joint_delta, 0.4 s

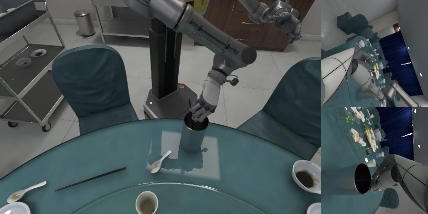R joints 90 61 -106 93 -124 95 -91, 606 -433 956, -28 -49 -82, 72 -68 15, 0, tips 18 43 123, 19 59 124, 7 48 68, -11 46 60. L joints 26 47 -23 114 -103 24 -90, 578 61 1145, 6 -99 16, -97 -1 26, 104, tips 9 10 133, 25 -112 135, 7 -113 135, -11 -113 131. Torso joints 739. Camera 844 -750 1451, -53 38 -76, 59 81 -1

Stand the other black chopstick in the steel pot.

R500500500500500500500504t499492500i499508500m500498508r500499506
